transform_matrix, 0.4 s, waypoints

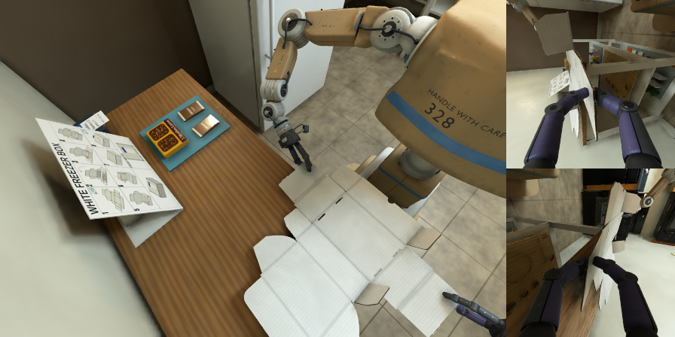R 325 -255 847, 19 90 -39, 4 39 92, 0, tips 0 -6 146, 0 10 146. L 347 261 837, 13 -94 -30, -6 30 -95, 0, tips 0 7 146, 0 -8 147. Base. Camera 667 -76 1574, -25 -38 -89, -73 67 -8
right matrix: -0.981 0.037 0.190 0.325 0.189 0.394 0.899 -0.255 -0.042 0.918 -0.393 0.847; gripper: 0.000; thumb: 0.000 -0.006 0.146; index: 0.000 0.010 0.146
left matrix: -0.990 -0.057 0.130 0.347 -0.141 0.298 -0.944 0.261 0.015 -0.953 -0.303 0.837; gripper: 0.000; thumb: 0.000 0.007 0.146; index: 0.000 -0.008 0.147
base: 0.000 0.000 0.000

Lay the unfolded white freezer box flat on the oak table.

right matrix: -0.982 0.027 0.186 0.332 0.181 0.401 0.898 -0.257 -0.051 0.916 -0.399 0.845; thumb: 0.000 0.004 0.141; index: 0.000 -0.005 0.139
left matrix: -0.987 -0.061 0.147 0.344 -0.159 0.298 -0.941 0.262 0.013 -0.953 -0.304 0.836; thumb: 0.000 -0.003 0.141; index: 0.000 0.008 0.139
